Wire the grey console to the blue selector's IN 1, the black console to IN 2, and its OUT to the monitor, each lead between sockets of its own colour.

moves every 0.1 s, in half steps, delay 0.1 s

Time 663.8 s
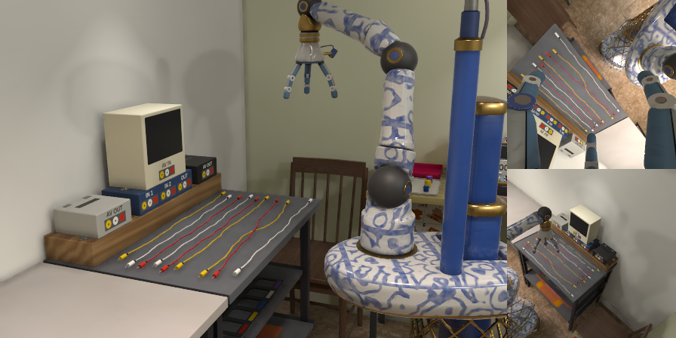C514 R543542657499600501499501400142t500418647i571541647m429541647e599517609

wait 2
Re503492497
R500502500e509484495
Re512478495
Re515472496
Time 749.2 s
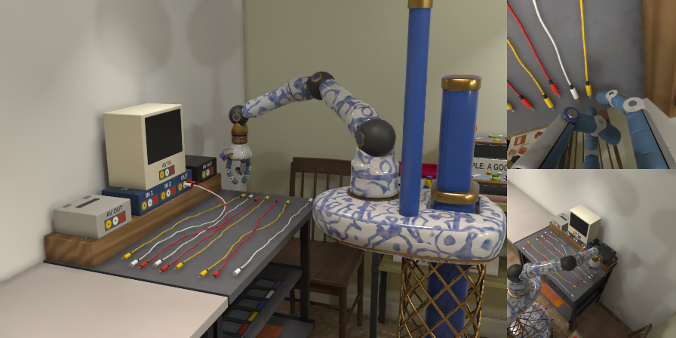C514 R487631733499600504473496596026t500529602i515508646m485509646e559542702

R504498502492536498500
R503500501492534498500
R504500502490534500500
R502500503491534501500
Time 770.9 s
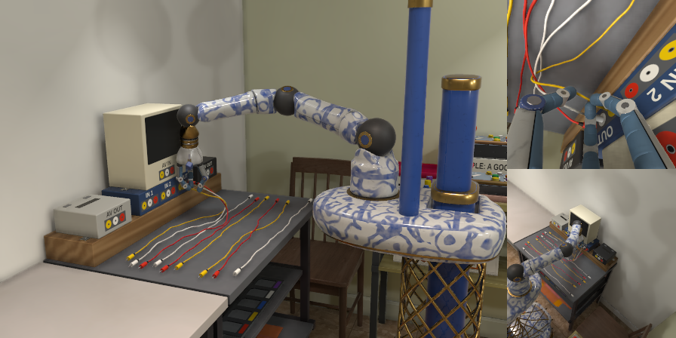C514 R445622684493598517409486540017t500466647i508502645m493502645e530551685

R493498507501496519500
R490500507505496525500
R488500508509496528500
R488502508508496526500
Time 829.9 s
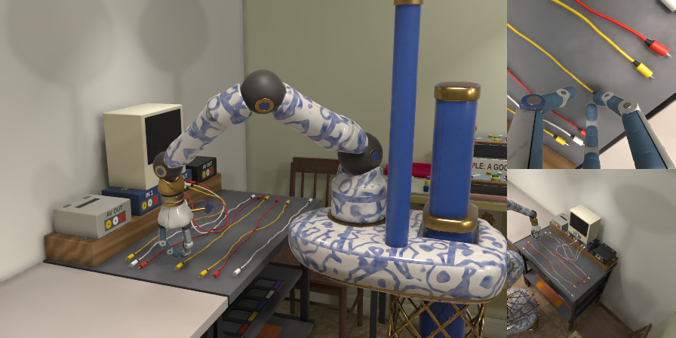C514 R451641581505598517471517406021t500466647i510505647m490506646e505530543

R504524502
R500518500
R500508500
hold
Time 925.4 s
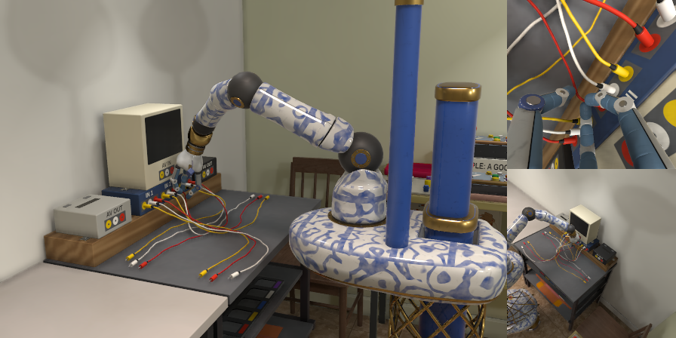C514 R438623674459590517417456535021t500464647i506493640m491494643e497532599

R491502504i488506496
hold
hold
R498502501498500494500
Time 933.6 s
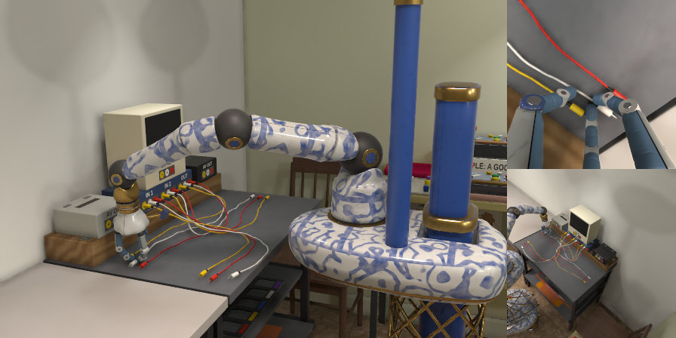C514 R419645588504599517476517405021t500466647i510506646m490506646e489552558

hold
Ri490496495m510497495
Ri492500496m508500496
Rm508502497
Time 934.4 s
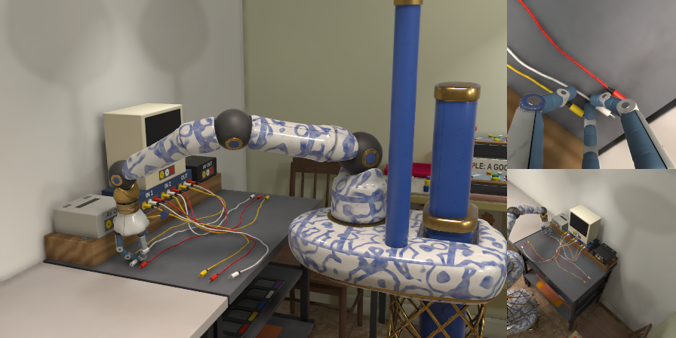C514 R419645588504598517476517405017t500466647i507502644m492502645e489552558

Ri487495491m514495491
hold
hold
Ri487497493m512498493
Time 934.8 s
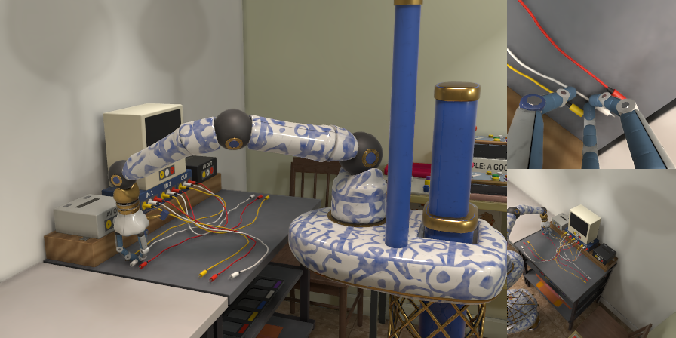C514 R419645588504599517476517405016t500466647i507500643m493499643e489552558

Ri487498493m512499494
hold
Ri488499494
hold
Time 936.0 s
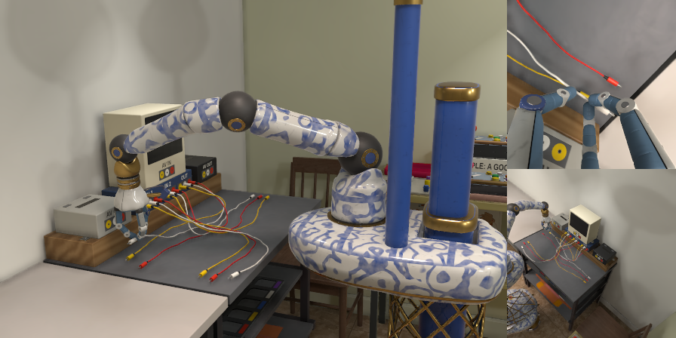C514 R420626589502600507460507408016t500466647i507500643m493499643e493538562

R524438532486534507500
R528444537487534506500
R530448540490534507500
R531452542492534506500
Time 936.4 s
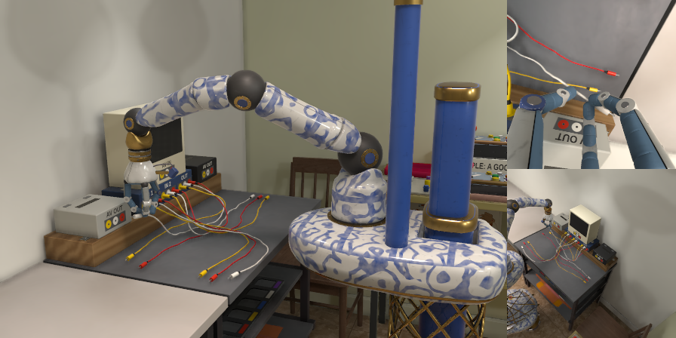C514 R425613596497600497438496422016t500466647i507500643m493499643e499526566

R532454546493534505500
R533458548497536502500e522472507
R533462548500536500500e518478502
R531464549500536500500e515480507
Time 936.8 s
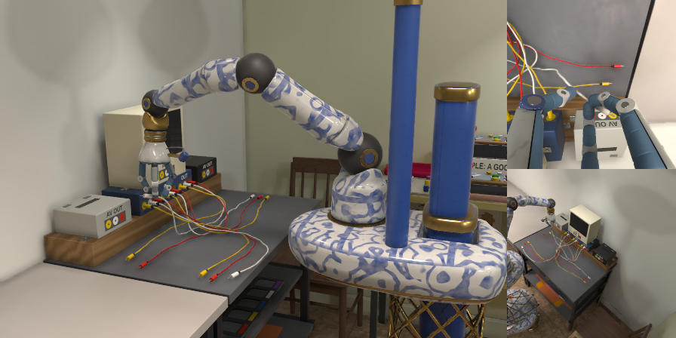C514 R432603606492600495419490442016t500466647i507500643m493499643e504519568

R533468555500536500500e512484511
R533474555500536500500
R533480558502536499500
R532484561502536499500
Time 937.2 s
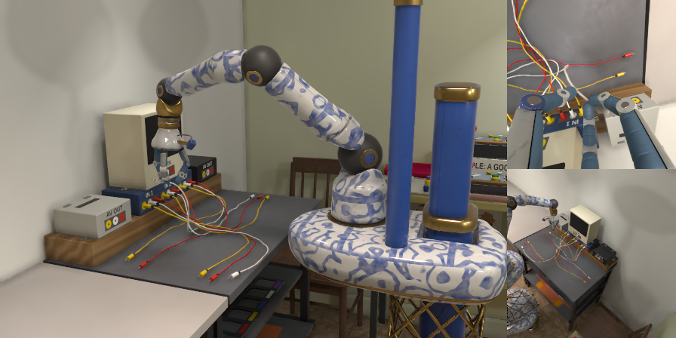C514 R439596618490599497406490467016t500466647i507500643m493499643e507515571

R532488563500536500500
R531496566500536500500
R529502567499536498500e488510521
R527508571502536499500e483516524
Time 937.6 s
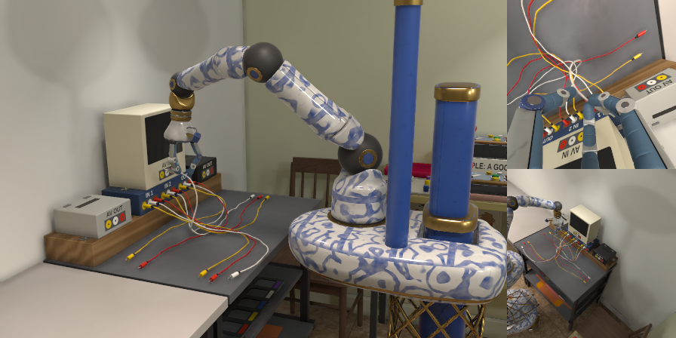C514 R446595633490600499401490494016t500466647i507500643m493499643e506515576

R528512576502536499500e484516530
R524516581500536500500e481522540
R517520585500532500500e480530548
R501528579500520500500e477538555
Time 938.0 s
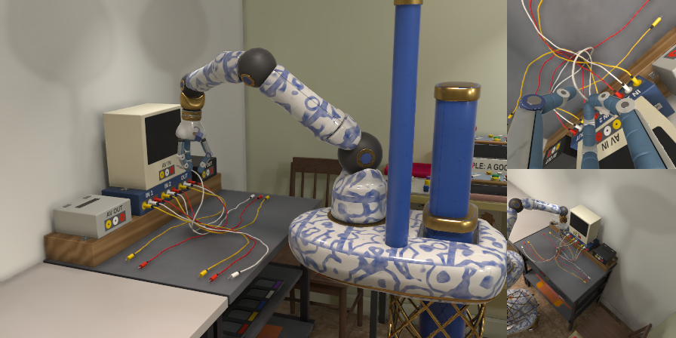C514 R451598650491600502403491521016t500466647i507500643m493499643e502521585

R484534569e476546558
R470532548503502501500
R460528527
R464522515
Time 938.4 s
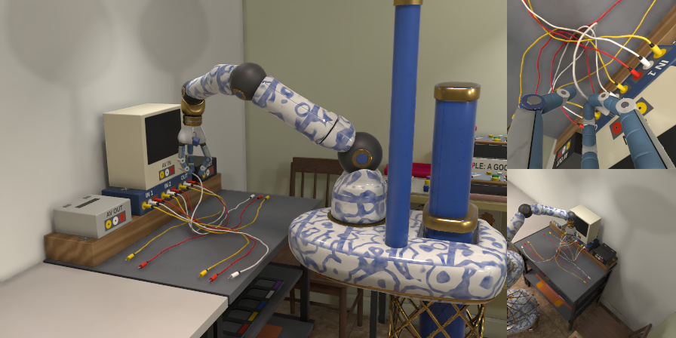C514 R447605664492600503404491528016t500466647i507500643m493499643e497531596

R474516511
R487508506
R496502501
hold
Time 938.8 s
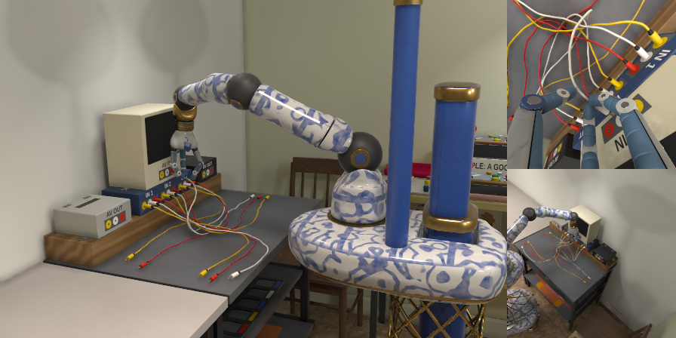C514 R442608666491600503404491528016t500466647i507499643m493499643e496534599

hold
hold
R496498501498496501500
R491498504498492501500
R487500506
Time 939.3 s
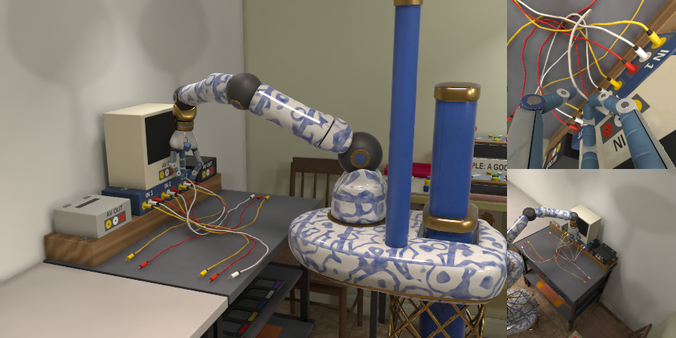C514 R442607666491600502404490526016t500466647i507499643m493499643e496535600

R485498506
R489498505
R493500505
hold
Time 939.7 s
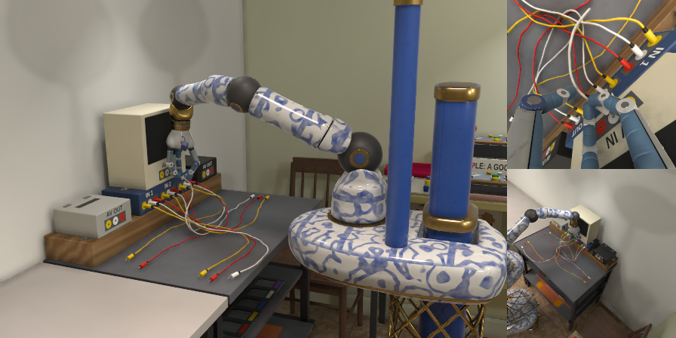C514 R439607667491600502403490524016t500466647i507499643m493499643e496537603

hold
hold
hold
hold
R497496499499504503500
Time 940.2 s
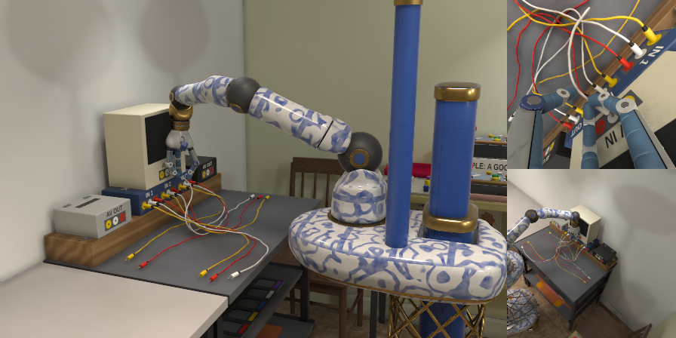C514 R439607667490600502404490524016t500466647i507499643m493499643e496537603

R497494499502508506500
R496494498503508508500
R496496498502508506500
hold
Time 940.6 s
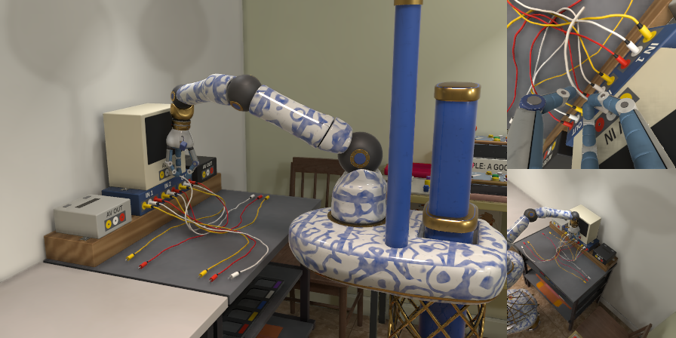C514 R438606667486599504405486529015t500466647i506498643m493498643e496535600

R498498501
hold
hold
hold
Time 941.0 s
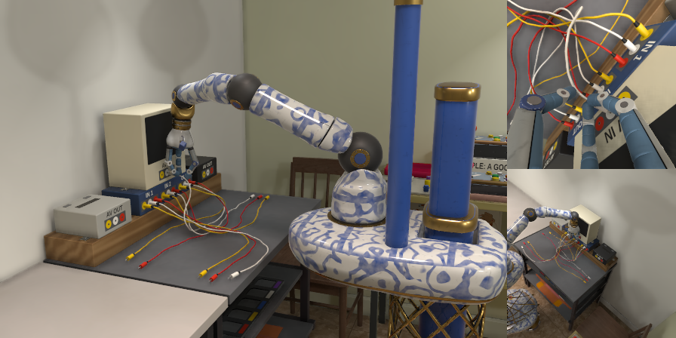C514 R438606667486599504406485530016t500466647i506498643m493498643e496534600

R496498501501504504500
R493494500504508509500
R489494502507506517500
R488498504509506523500e507474471
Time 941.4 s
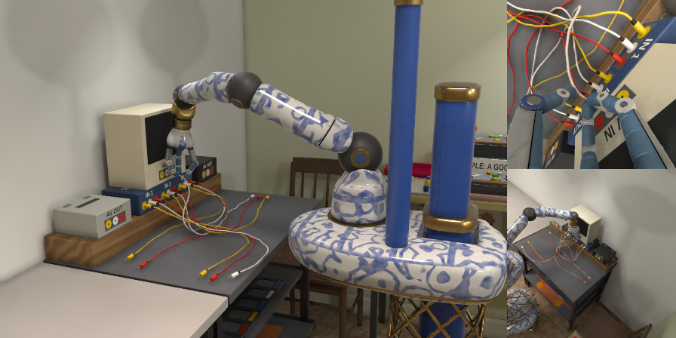C514 R437606667481598506408480533016t500466647i507497643m493497643e497532598

R486498505511504526500i488502495m512502495
R485500506511500526500i488504496m511504496
R483504507510500525500
R484504509509500523500
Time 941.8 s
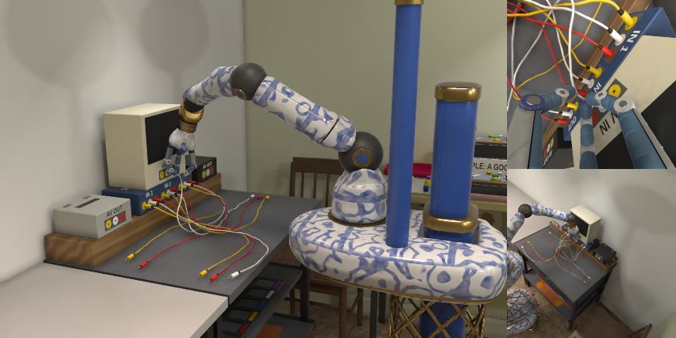C514 R435605667464592513414461533021t500464647i507493642m493493641e500525593

R485504506506500515500
hold
R491504504502500499500m509507498
R497504502498500494500
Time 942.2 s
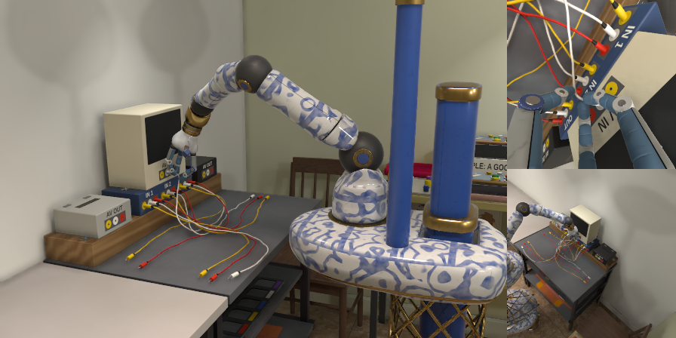C514 R434605668457589516417454532024t500463647i507491641m493491640e501523592

R500502500495500486500
R502500499492500481500m510505497
R503500498491500477500i488504496
R506500498491500477500
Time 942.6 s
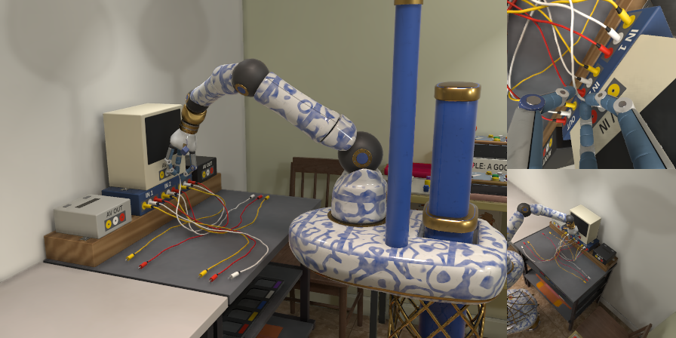C514 R435605667467594512413465534018t500465647i506496642m492495642e499527594

R507502500495500486500
hold
hold
hold
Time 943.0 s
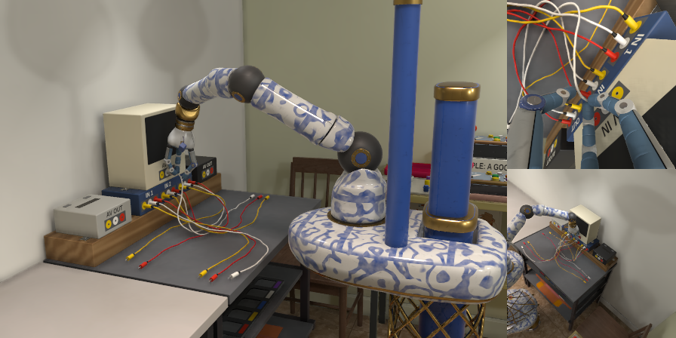C514 R436605667475596509410474535016t500466647i506499644m492499643e498529595

Ri508504503m494503502
Ri511506504m492505502
Ri511506504m492504501
Ri512507504m494503501
Ri501502501m500502501
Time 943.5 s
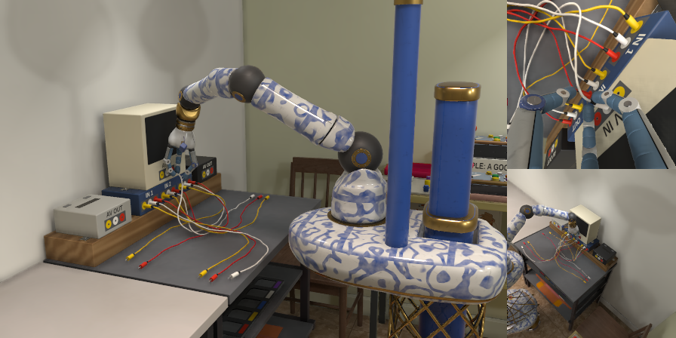C514 R437605667475597509410474535027t500466647i515504647m486503645e498529595

Ri495500500m504502502
Ri492499498
Rm504501501
hold
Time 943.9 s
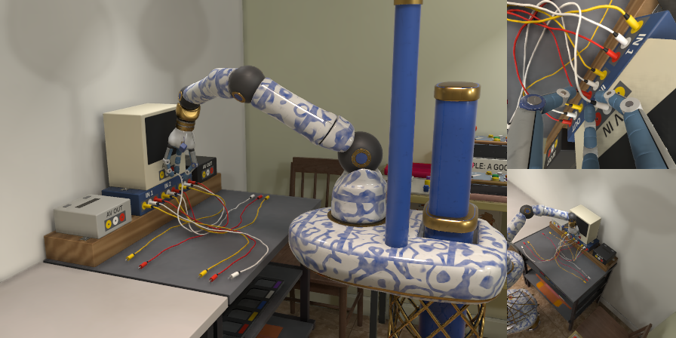C514 R437605667475597509410474535025t500466647i513506647m488505647e498529595

Ri495500499m503501500
Ri494500498m504501499
Ri492500497m506502498
Rt500510500i496501498m500504499
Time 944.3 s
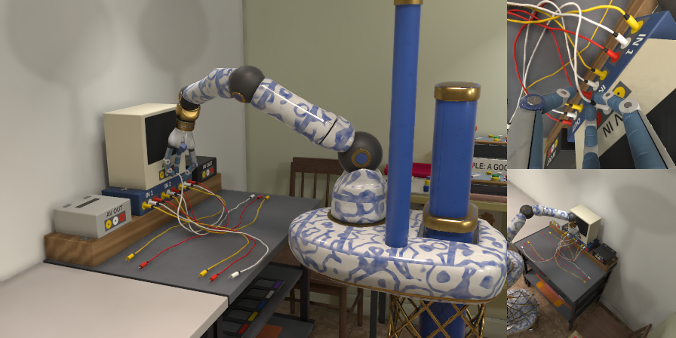C514 R437605667475597509410474535024t500466647i511506647m489505647e498529595

Rt500510502i498502498m496506499
Rt500519495i501502499m495506499
Rt500525488i503502500m493506500
R498498501t500525487i505502501m496501501
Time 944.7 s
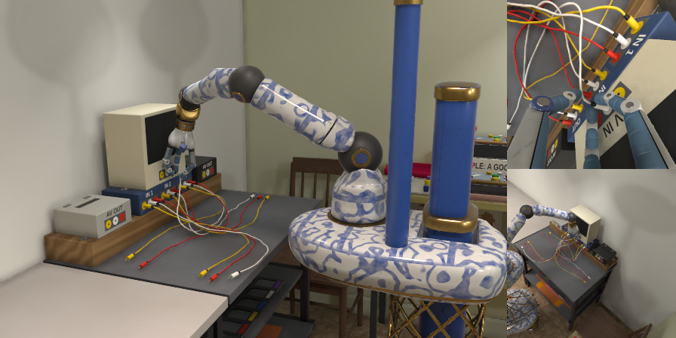C514 R437606666476597509410474535021t500478646i512508646m484511646e498529595

R498496501500500500500t500524486i504501502m500497501
R497496502t500522486i502500501m503496501
Rt500521486m503498500
Rt500520486i499500499
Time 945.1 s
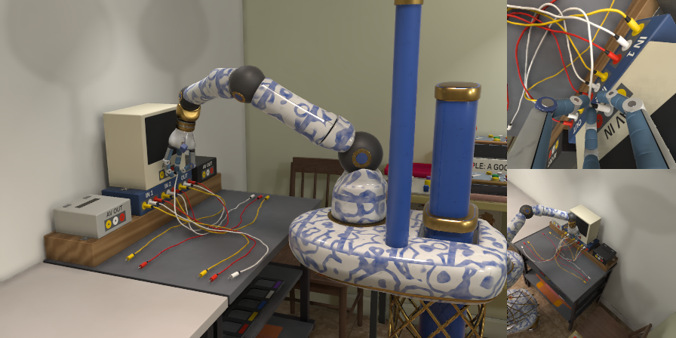C514 R437606666476597509410475535012t500493639i516508648m484508647e498529595

Rt500518487
Rt500517487
Rt500517488
Rt500517487
R495492503
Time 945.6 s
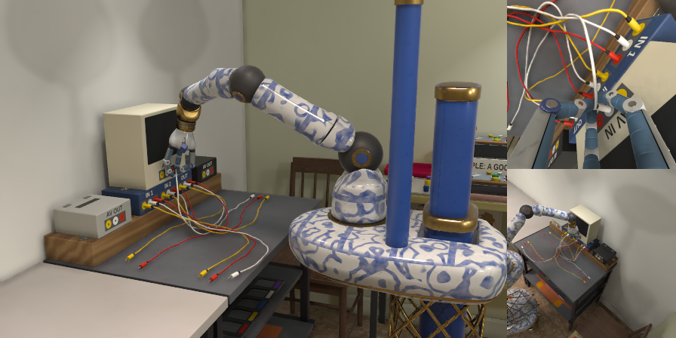C514 R438606666476597509410475535009t500497637i515508647m485509647e498529595

R506474498t500517487
R515456487e514472478
R517446457t500518485e521460454
R515450424501500502500t500515486e528450432
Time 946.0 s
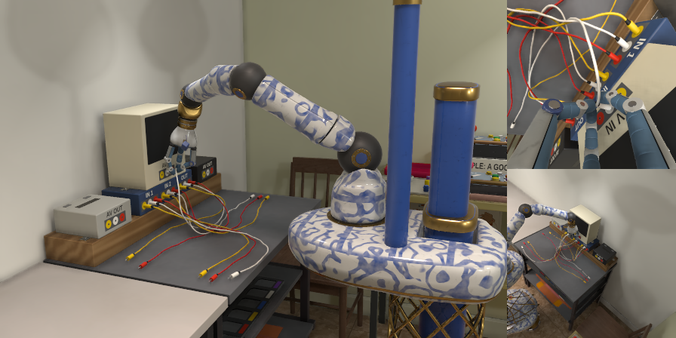C514 R440600664476597509410474535013t500510628i515509647m485509647e501523590

R506468406501500504500t500512488e530452421
R494480400502502506500t500512484
R481490399502502506500
R469500402502502506500t500504493
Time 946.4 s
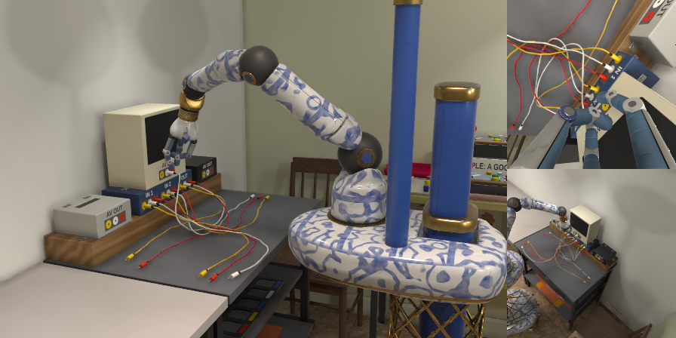C514 R440594643471595511411469535023t500525612i515509647m485509647e507514573

R457508406502500506500t500501496e508504438
R449514411503500505500t500500496
R444522415503502505500
R443528420502502506500t500500496
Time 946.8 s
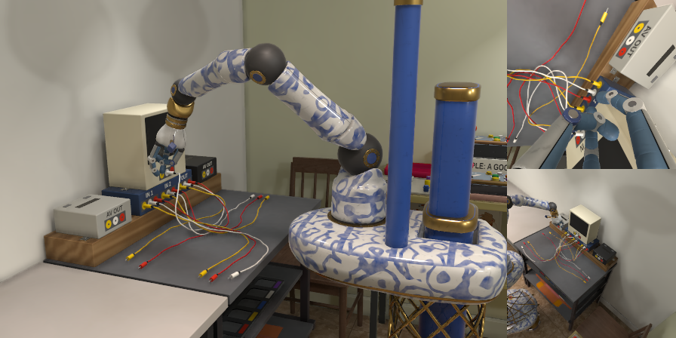C514 R430596622467594513413465535025t500527605i515509647m485509647e508517560

R445540424t500500496
R450554430501500502500t500500496e477544463
R457570442t500500498e473550468
R469582451e474548477
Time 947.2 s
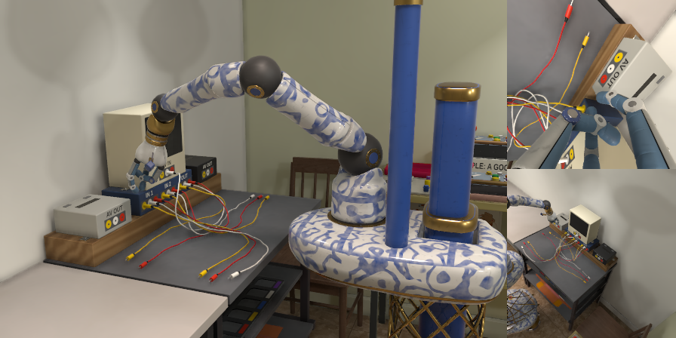C514 R418606606466593515414463535025t500527600i515509647m485509647e503526552

R481584465t500501501
R487582475t500501502
R493570483
R495558486
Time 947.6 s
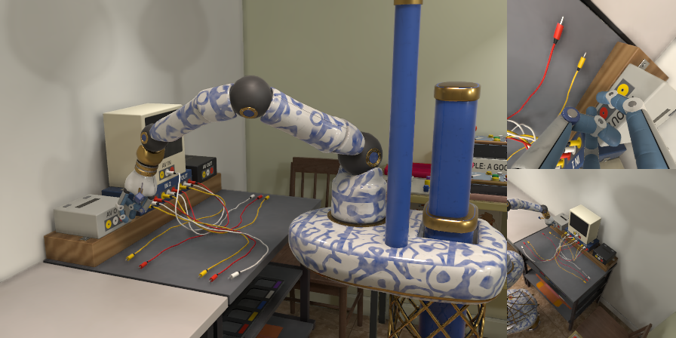C514 R414625599466593515414463535026t500528601i515509647m485509647e498535550

R496544491500502500500t500500501
R497532492
R499518496
hold
